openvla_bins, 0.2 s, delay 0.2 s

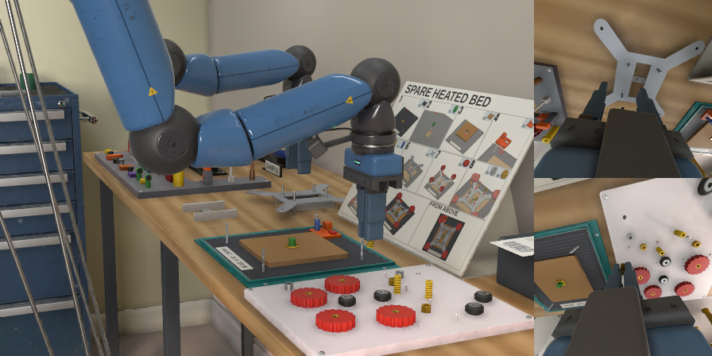R 158 80 1242, 0 98 20, 37 19 -91, 9. L 68 -27 1783, 0 98 20, 36 19 -91, 54. Base. Camera 405, 0 -98 -20

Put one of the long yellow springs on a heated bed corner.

129 123 155 128 128 128 0 128 128 128 128 128 128 146 128 128 128
